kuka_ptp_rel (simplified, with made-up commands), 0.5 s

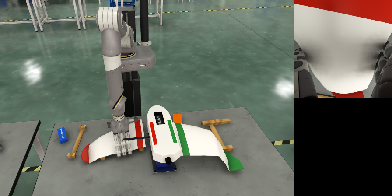R joints 15 53 0 126 13 1 -30, 428 -98 29, 0 0 -100, 100 3 0, 152, tips 0 -103 170, 30 100 172, 0 99 173, -30 100 173. Torso joints 895. Base. Camera 1331 -142 981, -79 17 -59, 23 97 -2

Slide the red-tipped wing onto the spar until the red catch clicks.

PTP_REL {A1 -1.16, A2 -12.50, A3 -1.87, A4 7.39, A5 -2.22, A6 6.09, A7 -1.09}
